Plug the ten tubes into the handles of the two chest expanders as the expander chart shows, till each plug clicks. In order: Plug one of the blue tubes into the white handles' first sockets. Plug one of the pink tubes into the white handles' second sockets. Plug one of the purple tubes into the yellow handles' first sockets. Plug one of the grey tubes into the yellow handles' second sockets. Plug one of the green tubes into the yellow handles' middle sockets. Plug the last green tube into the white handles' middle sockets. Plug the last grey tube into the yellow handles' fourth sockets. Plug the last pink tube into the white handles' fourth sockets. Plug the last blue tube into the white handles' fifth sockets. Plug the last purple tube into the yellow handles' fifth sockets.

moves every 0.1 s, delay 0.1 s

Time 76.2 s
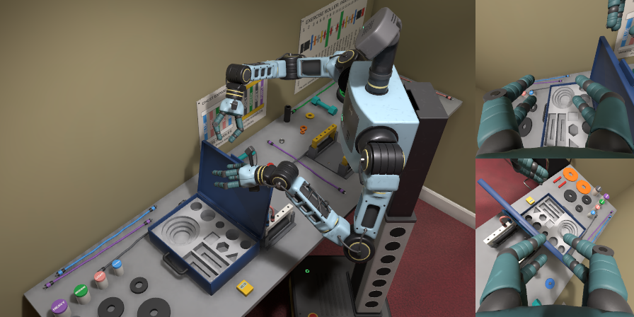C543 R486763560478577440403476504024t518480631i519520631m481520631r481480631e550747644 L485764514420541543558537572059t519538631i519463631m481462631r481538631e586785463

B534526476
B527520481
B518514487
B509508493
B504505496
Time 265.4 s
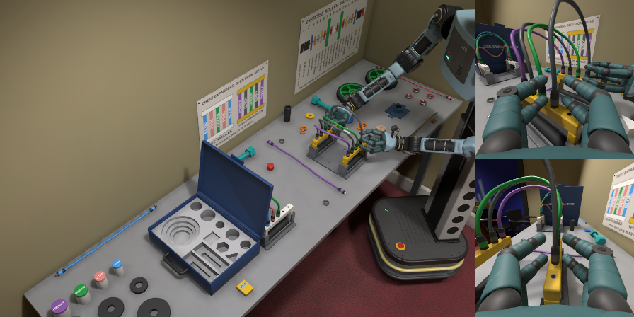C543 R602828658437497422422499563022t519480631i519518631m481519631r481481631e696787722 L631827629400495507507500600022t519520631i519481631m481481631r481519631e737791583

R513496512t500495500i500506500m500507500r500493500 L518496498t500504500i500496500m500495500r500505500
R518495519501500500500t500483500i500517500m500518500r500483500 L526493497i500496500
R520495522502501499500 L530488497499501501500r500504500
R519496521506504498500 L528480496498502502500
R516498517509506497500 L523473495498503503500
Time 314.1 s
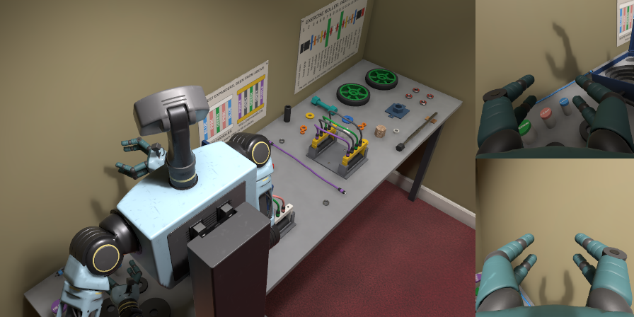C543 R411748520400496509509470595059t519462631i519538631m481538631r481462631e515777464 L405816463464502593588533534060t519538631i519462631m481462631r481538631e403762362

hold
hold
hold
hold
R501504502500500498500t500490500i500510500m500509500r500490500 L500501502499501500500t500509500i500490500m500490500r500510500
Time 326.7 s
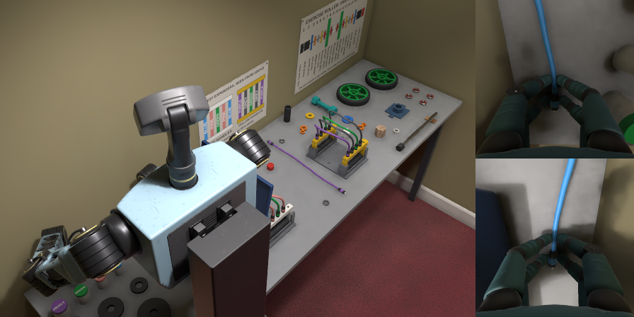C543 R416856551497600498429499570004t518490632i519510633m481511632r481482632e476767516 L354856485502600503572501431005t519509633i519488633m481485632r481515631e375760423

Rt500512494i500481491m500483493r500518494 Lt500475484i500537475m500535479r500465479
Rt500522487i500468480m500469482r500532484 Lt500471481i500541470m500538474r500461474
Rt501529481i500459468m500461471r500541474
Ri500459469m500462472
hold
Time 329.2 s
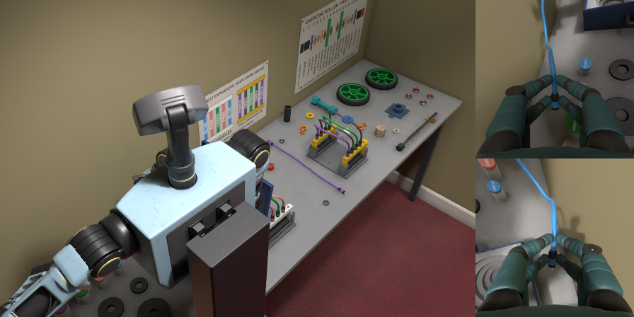C543 R412814538445583497452472583001t518492632i519509632m481508631r481484631e504780498 L372822476511568573582535455002t519508631i519490632m481489630r481513631e370745373

R497478490498504513500 L515486495517496496500e531517474
R498479491498504512500 L513487494516496497500e547528470
R499475489497504514500 L512485491517494498500e560532469
R500469488496505516500 L512483488518490498500e573533470
R501463486496505518500 L512483486518487497500e581529475
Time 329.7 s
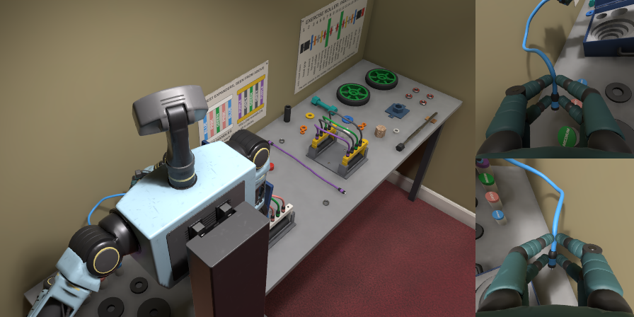C543 R410803534429570498464467587001t518492632i519509632m481508631r481484631e508781491 L378815474509546588587540470001t519507631i519490632m481489630r481513631e383750362

R502459486495505520500 L512482485517484497500e586524482
R503457485495505521500 L512482484516483498500
R503456485494505522500 L512482485515482498500
R503455485494505522500 L512482485515482498500
R503456486494505522500 L513482486515482497500
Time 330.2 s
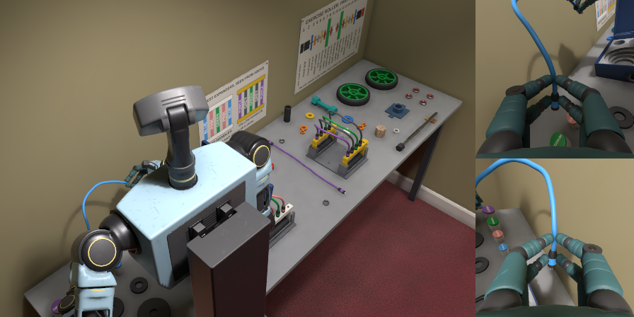C543 R410784527411546499482466592000t518492632i519509632m481508631r481484631e513781480 L383806468490523597592540500001t519507631i519490632m481489630r481513631e419759355

R503456485494505522500 L513481486515482497500
R502456485495505522500 L513482486515482497500
R502459486495505520500 L511483487514484497500
R501464488495504518500e502492476 L510485489513485498500
R501473491496503514500e500494481 L508488492510489498500
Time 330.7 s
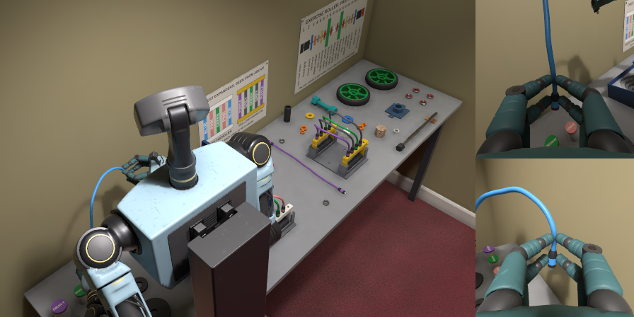C543 R411764521402517504499471596000t518492631i519508632m481508631r481484631e516778468 L388798462466503594589533531001t519507631i519490632m481489630r481513631e452758363

R500481494498502510500 L505492495507492499500
R499490497
hold
R500499499499500501500 L500500500
hold
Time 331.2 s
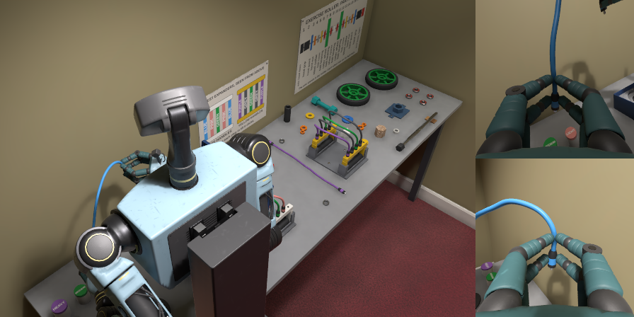C543 R411758519400506506505474596000t518492631i519508632m481508631r481484631e516776462 L390795460457496590586529542001t519507631i519490632m481489630r481513631e463755370

hold
R500499500
hold
Re506501507
Re511502511
hold
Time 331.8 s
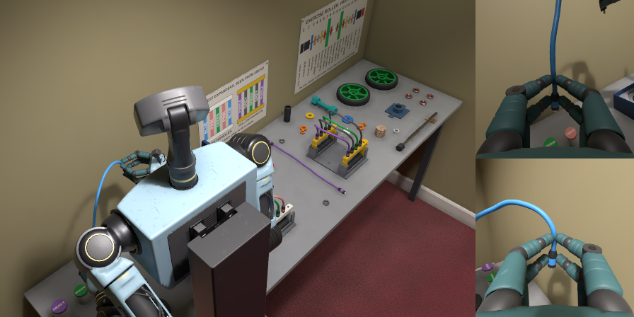C543 R411758519400506506505475597000t518492631i519508632m481508631r481484631e517776463 L390795460457496590586529542001t519507631i519490632m481489630r481513631e463755370

hold
hold
hold
B499498501
B497491503
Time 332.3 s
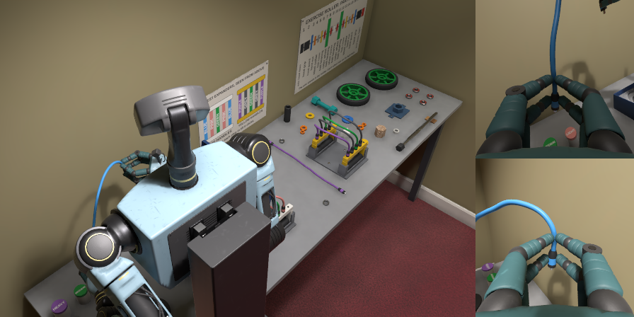C543 R411758519400505506505475597000t518492631i519508632m481508631r481484631e519776465 L390795460457496590586529542001t519507631i519490632m481489630r481513631e463755370

B493481507
R504500502 B489471511
B485462514
B483454517
B481447520
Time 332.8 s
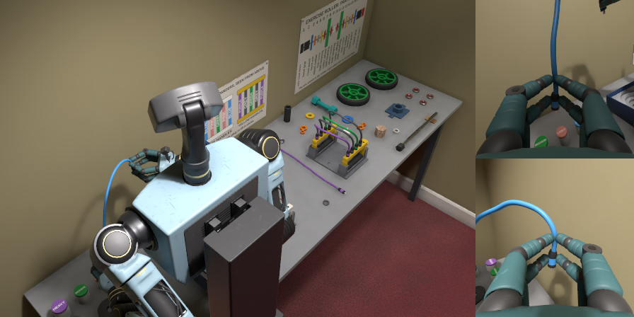C543 R420758522400506503501475597000t518492631i519508632m481508631r481484631e530776472 L400795463455496589585529545001t519507631i519490632m481489630r481513631e476755375

B479443522
B478440523
Ri500461470 B478438523
B477437523
B478439523
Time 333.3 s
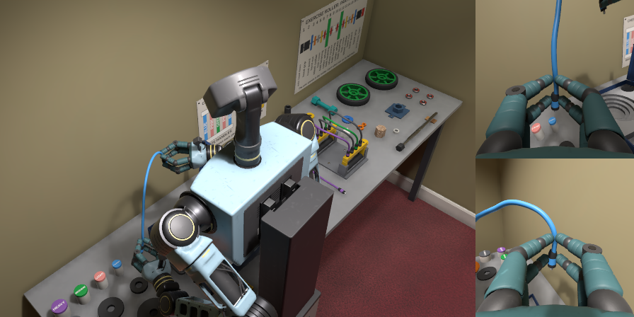C543 R441758530400506496494475597000t518492631i519508632m481508631r481484631e557776490 L426795469448496585581529551001t519507631i519490632m481489630r481513631e511755389

B479443522
B481448519
B483454517
B486462514
B489471511
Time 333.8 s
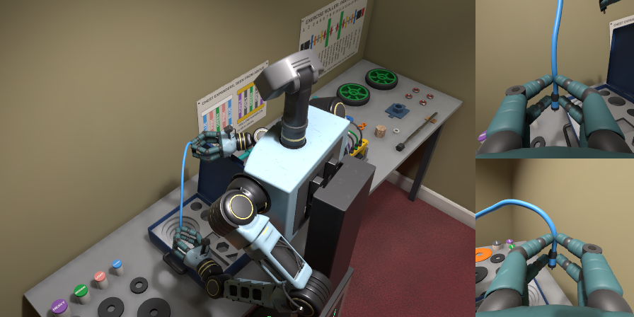C543 R464758541401505488487475596000t518492631i519508632m481508631r481484631e581776510 L454795480441496581577529557001t519507631i519490632m481489630r481513631e544755406

B493481507
B497491504
B497495502
B493491504
B488482508
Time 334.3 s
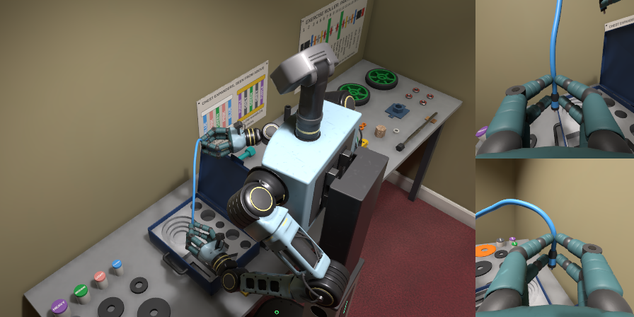C543 R472758546401506484484475595000t518492632i519508632m481508631r481484631e589776516 L464795484439496579575529560001t519507631i519490632m481489630r481513631e554755411

B482472512
R508499504500500501500 B477464515
B472457518
B469452520
B467448522
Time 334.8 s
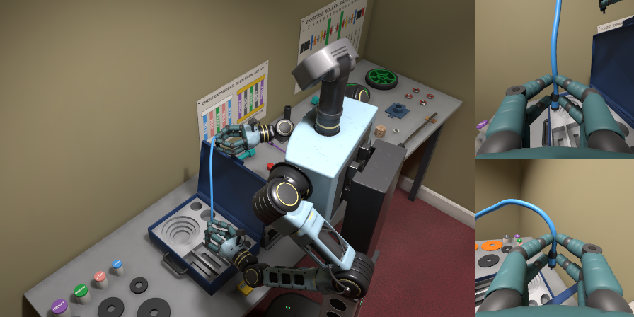C543 R486758550402505480479474594000t518492632i519508632m481508631r481484631e605776526 L481795488435496576572529563001t519507631i519490632m481489630r481513631e575755419

B465446523
B464444524
B465445523
B466447522
B468450521
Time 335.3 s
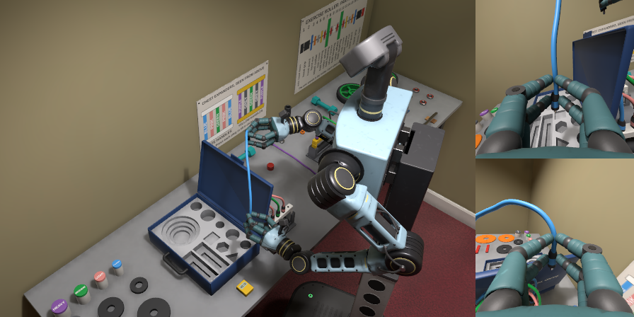C543 R509758557404505472472474592000t518492632i519508632m481508631r481484631e632776545 L509795495429496571567529569001t519507631i519490632m481489630r481513631e612755436

B471454520
B475461517
B479469513
B485477510
B491485506
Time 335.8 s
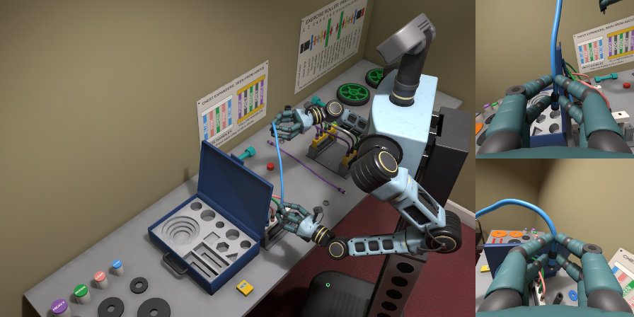C543 R533758567407505465465474590000t518492632i519508632m481508631r481484631e652776562 L537794505424496565561529574001t519507631i519490632m481489630r481513631e640755452

hold
hold
hold
hold
hold
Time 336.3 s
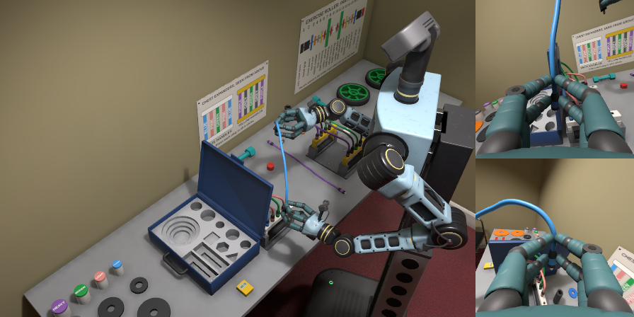C543 R534758568407506464464474590000t518492632i519508632m481508631r481484631e655776565 L540795506423496564561529574001t519507631i519490632m481489630r481513631e644755455

hold
hold
hold
hold
hold
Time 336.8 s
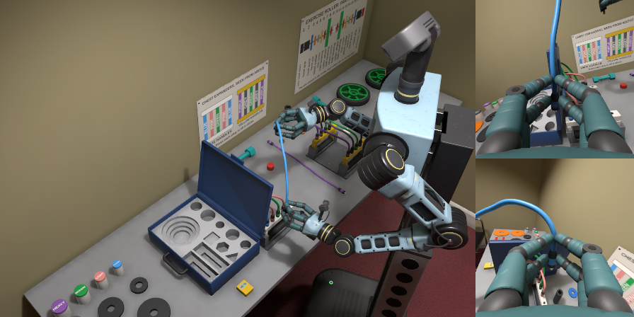C543 R535758568407505464464474590000t518492632i519508632m481508631r481484631e655776565 L540795506423496564561529574001t519507631i519490632m481489630r481513631e644755455

hold
hold
R499506501 L501502504500501499500
R496514501499499500500 L502504509501502498500
R492528503497499500500 L504509518502503497500
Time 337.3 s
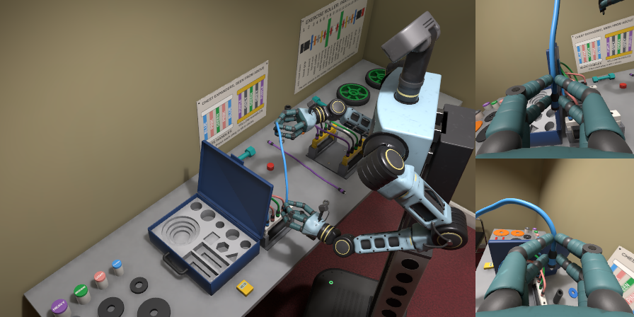C543 R535759568407505464464474590000t518491632i519508632m481508631r481484631e655776565 L540795507424496565561528574001t519507631i519490632m481489630r481513631e644755454

R489540504496498499500 L505513526503504496500
R486552505495498499500e493504511 L507517533504506494500
R484559506494498499500e487505510 L508519537505507493500
R483562506494498499500e482506507 L509520539505508492500
R482563506494498499500e476506506 L509521540505508492500
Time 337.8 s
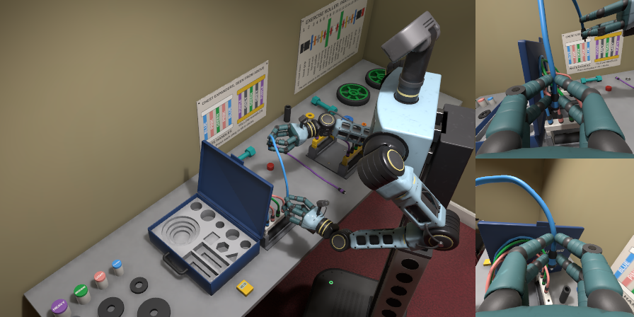C543 R529779570408503460460481590000t518492632i519508632m481508631r481484631e653778570 L543802520428498570568519571001t519507631i519490632m481489630r481513631e641759456

R482564505494497499500e471506504 L509521540505508492500
R483563505494498499500e466506503 L509521539505508492500
R485560504495498499500e465505504 L508522536504507493500
R487555504496498498500e466503506 L507523531503506494500
R491547503 L506523522502504496500
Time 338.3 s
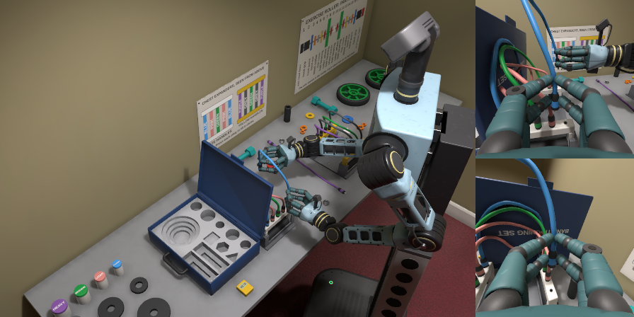C543 R521806572410499457457489590000t518492632i519508632m481508631r481484631e640781571 L546811537436499577577506564001t519507631i519490632m481489630r481513631e634766460

R495537501498499498500 L504521514501503497500
R498525500 L503517506
R500515500500500499500 L501512502
R501508499
hold
